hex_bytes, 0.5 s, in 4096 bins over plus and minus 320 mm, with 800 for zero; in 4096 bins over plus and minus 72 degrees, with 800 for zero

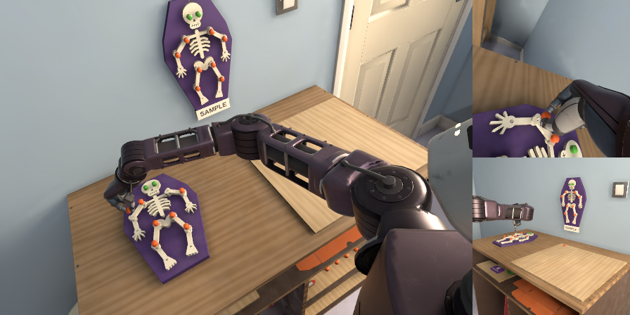R -373 570 433, 1 100 -1, -99 1 12, 3, tips 13 27 105, 13 50 105, 5 37 60, -8 34 53, -18 33 48. Base. Camera 640, -9 69 72, 99 13 0

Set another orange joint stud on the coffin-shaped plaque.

80480681A80280180BFFF800800800800800800800800800800800800800800800800800800
